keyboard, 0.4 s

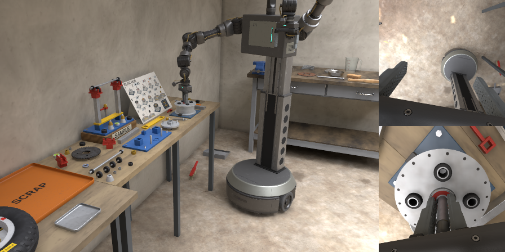R -32 693 2357, 0 100 0, -56 0 83, 19. L 526 244 1910, 0 100 0, -69 0 72, 110. Base. Camera 785, 0 35 94, 100 0 0

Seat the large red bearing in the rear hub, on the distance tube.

R> r40 w1
